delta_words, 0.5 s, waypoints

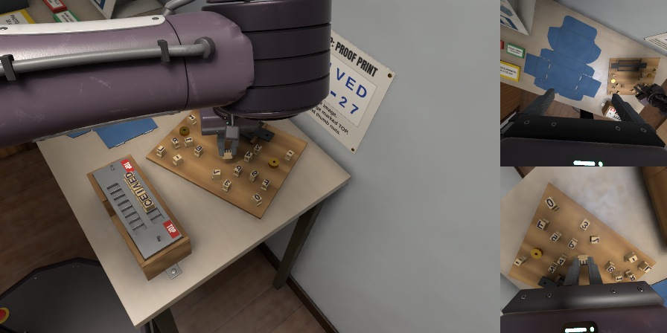R -1 573 484, 0 100 0, -99 0 -17, 15. L -225 240 748, 0 100 0, 82 0 -57, 110. Base. Camera 635, 7 79 61, 100 -8 0

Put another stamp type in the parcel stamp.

R left 21 up 59 near 30 cw 26 close 15 L right 0 B500500500
